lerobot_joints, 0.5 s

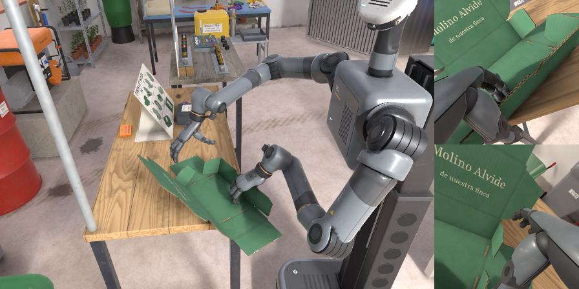R joints 54 61 -62 102 70 -59 31, 599 -168 941, -25 1 -97, 89 40 -23, 96, tips 17 -35 109, 32 129 107, 6 129 109, -20 127 107. L joints 25 22 -77 109 -8 -89 105, 407 -63 823, 2 -20 -98, -96 -29 4, 57, tips 17 -10 124, 27 -83 124, 6 -84 124, -16 -84 121. Torso joints 702. Base. Camera 451 849 1655, 5 -83 -55, -100 -4 -3
{"right_j1.pos": 54.2, "right_j2.pos": 61.0, "right_j3.pos": -62.0, "right_j4.pos": 102.0, "right_j5.pos": 69.8, "right_j6.pos": -59.5, "right_j7.pos": 31.4, "right_grip.pos": 100, "right_thumb_x.pos": 16.6, "right_thumb_y.pos": -35.2, "right_thumb_z.pos": 108.7, "right_index_x.pos": 31.7, "right_index_y.pos": 129.0, "right_index_z.pos": 106.5, "right_middle_x.pos": 5.6, "right_middle_y.pos": 129.3, "right_middle_z.pos": 109.1, "right_ring_x.pos": -20.1, "right_ring_y.pos": 126.8, "right_ring_z.pos": 106.8, "left_j1.pos": 24.5, "left_j2.pos": 21.7, "left_j3.pos": -76.6, "left_j4.pos": 108.9, "left_j5.pos": -7.9, "left_j6.pos": -88.9, "left_j7.pos": 105.2, "left_grip.pos": 59, "left_thumb_x.pos": 16.7, "left_thumb_y.pos": -9.9, "left_thumb_z.pos": 123.7, "left_index_x.pos": 26.9, "left_index_y.pos": -82.9, "left_index_z.pos": 124.3, "left_middle_x.pos": 5.6, "left_middle_y.pos": -83.9, "left_middle_z.pos": 124.3, "left_ring_x.pos": -15.9, "left_ring_y.pos": -83.9, "left_ring_z.pos": 121.0, "t1.pos": 701.8, "forward.pos": 0.0, "left.pos": 0.0, "turn_left.pos": 0.0}

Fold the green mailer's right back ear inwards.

{"right_j1.pos": 51.9, "right_j2.pos": 60.6, "right_j3.pos": -62.0, "right_j4.pos": 103.8, "right_j5.pos": 64.9, "right_j6.pos": -57.0, "right_j7.pos": 38.7, "right_grip.pos": 100, "right_thumb_x.pos": 16.7, "right_thumb_y.pos": -36.6, "right_thumb_z.pos": 106.7, "right_index_x.pos": 31.9, "right_index_y.pos": 129.5, "right_index_z.pos": 106.0, "right_middle_x.pos": 5.6, "right_middle_y.pos": 131.1, "right_middle_z.pos": 107.7, "right_ring_x.pos": -20.7, "right_ring_y.pos": 130.3, "right_ring_z.pos": 104.1, "left_j1.pos": 23.9, "left_j2.pos": 22.4, "left_j3.pos": -76.0, "left_j4.pos": 108.2, "left_j5.pos": -6.4, "left_j6.pos": -86.1, "left_j7.pos": 105.4, "left_grip.pos": 59, "left_thumb_x.pos": 17.1, "left_thumb_y.pos": -10.2, "left_thumb_z.pos": 122.9, "left_index_x.pos": 26.7, "left_index_y.pos": -83.1, "left_index_z.pos": 124.3, "left_middle_x.pos": 5.6, "left_middle_y.pos": -83.2, "left_middle_z.pos": 124.5, "left_ring_x.pos": -16.9, "left_ring_y.pos": -92.8, "left_ring_z.pos": 122.9, "t1.pos": 701.0, "forward.pos": 0.0, "left.pos": 0.0, "turn_left.pos": 0.0}
